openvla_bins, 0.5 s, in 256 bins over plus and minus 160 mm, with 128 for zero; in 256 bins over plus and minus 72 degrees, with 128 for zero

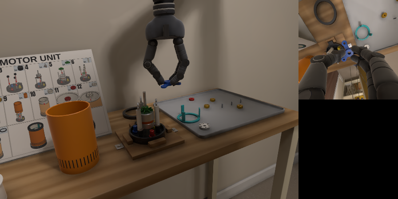R 54 -66 601, 7 94 33, 100 -7 -2, 15, tips 0 -20 177, 15 18 179, -15 18 178. Base. Camera 307, -7 -94 -32

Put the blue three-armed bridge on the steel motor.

74 134 67 129 137 131 0 128 128 128 128 128 128 128 128 128 128 128 128
